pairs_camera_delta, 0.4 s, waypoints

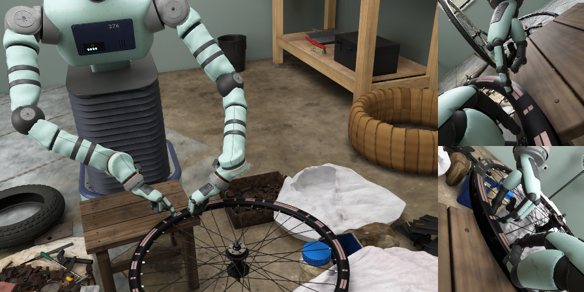R -187 215 1361, 16 90 41, 87 7 -49, 0, tips 28 65 79, 25 92 102, 5 34 54. L -68 211 1367, -14 84 52, 81 -20 55, 3, tips 13 -28 104, 13 -51 105, 5 -37 63. Camera 1116, -6 -89 -45

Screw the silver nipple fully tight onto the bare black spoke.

R: position x=-1 y=+4 z=+2 rotation rx=+0.3 ry=-0.5 rz=+1.0 thumb thumb_x=+0 thumb_y=+0 thumb_z=+0 index index_x=+0 index_y=-4 index_z=+2 middle middle_x=+0 middle_y=+0 middle_z=+1 | L: position x=-6 y=+1 z=-2 rotation rx=+0.0 ry=+0.1 rz=-0.1 grip=+1 thumb thumb_x=+0 thumb_y=+1 thumb_z=+0 index index_x=+0 index_y=+0 index_z=+0 middle middle_x=+0 middle_y=+0 middle_z=-1
